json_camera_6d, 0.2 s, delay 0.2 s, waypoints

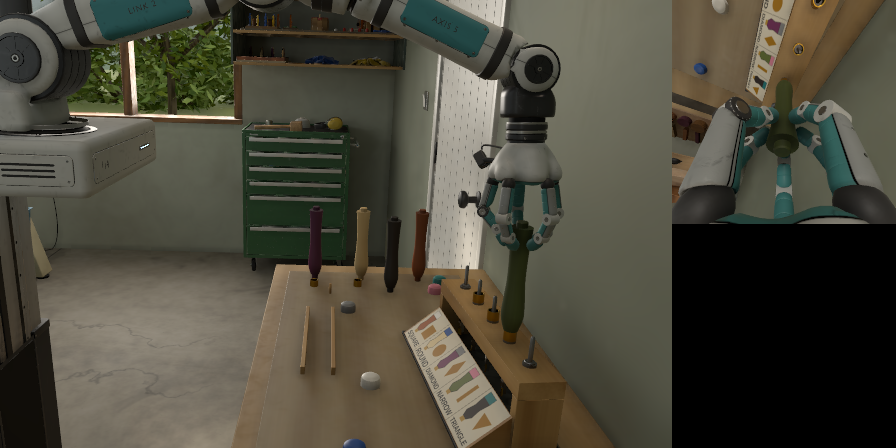R 285 24 897, 1 98 18, 89 7 -45, 29, tips 0 -24 144, 21 -6 144, 13 17 144, -13 19 145, -23 -7 144. Base. Camera 1418, 3 -96 -27
{"arm": {"position": [0.285, 0.024, 0.897], "rotation": [0.454, -0.161, 0.876, 0.891, 0.072, -0.448], "gripper": 0.029, "thumb": [0.000, -0.024, 0.144], "index": [0.021, -0.006, 0.144], "middle": [0.013, 0.017, 0.144], "ring": [-0.013, 0.019, 0.145], "little": [-0.023, -0.007, 0.144]}, "base": [0.000, 0.000, 0.000]}

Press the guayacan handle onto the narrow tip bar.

{"arm": {"position": [0.285, 0.003, 0.891], "rotation": [0.454, -0.161, 0.876, 0.891, 0.072, -0.448], "gripper": 0.058, "thumb": [0.000, -0.037, 0.146], "index": [0.033, -0.011, 0.146], "middle": [0.022, 0.031, 0.145], "ring": [-0.022, 0.030, 0.145], "little": [-0.034, -0.012, 0.146]}, "base": [0.000, 0.000, -0.001]}
